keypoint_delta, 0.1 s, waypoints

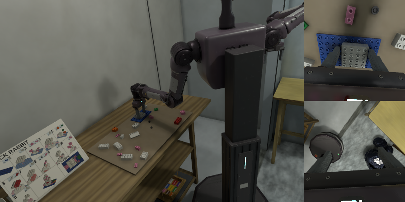R 766 565 1459, 0 100 0, 99 0 15, 110. L -208 814 1396, 0 100 0, -52 0 -85, 68. Base. Camera 864, -7 46 89, 99 15 0

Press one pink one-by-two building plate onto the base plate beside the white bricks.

R499500501499500500499500500 L499494499502501500502500500 B500500500
